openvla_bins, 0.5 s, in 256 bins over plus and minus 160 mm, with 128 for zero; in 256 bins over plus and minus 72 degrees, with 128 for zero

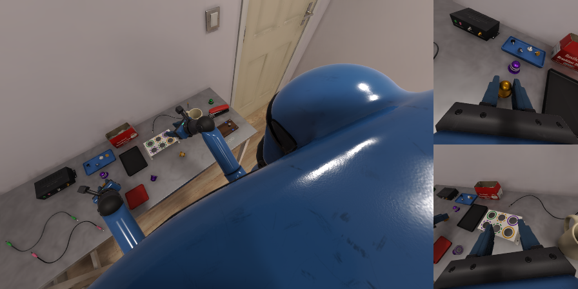R -218 -73 713, -78 1 63, 40 -77 50, 51. L -535 195 692, -67 -13 73, 55 -75 37, 29. Base. Camera 1538, 0 -48 -88

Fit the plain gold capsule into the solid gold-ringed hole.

117 143 116 87 95 144 139 172 63 107 173 158 93 71 128 128 128
